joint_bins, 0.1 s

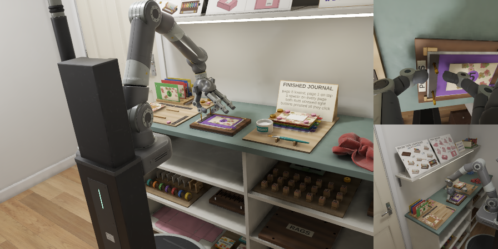R joints -10 19 -6 113 -25 58 85, 540 -7 869, 0 -17 -99, -1 -99 17, 26, tips 0 -26 158, 30 124 157, 0 23 160, -30 124 157. Torso joints 632. Base. Camera -722 -909 1435, 71 60 -37, 61 -79 -11

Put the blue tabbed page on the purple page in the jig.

136 126 130 126 139 131 114 44 128 128 128 128 128 128 128 128 128 128 128 128 128 128 128 128
